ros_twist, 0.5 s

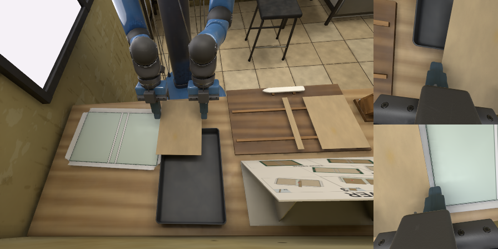R 536 -199 76, 33 -10 -94, -29 -96 0, 0. L 585 -40 75, 33 -8 -94, -28 -96 -1, 0. Base. Camera 906 -134 620, -48 4 -88, 24 97 -9

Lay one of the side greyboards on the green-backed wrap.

right_twist: {linear: {x: -0.042, y: -0.220, z: -0.009}, angular: {x: -0.01, y: 0.01, z: -0.04}}
right_gripper: {position: 0.000}
left_twist: {linear: {x: -0.034, y: -0.222, z: -0.010}, angular: {x: 0.01, y: -0.01, z: -0.04}}
left_gripper: {position: 0.000}
cmd_vel: {linear: {x: 0.000, y: 0.000}, angular: {z: 0.000}}
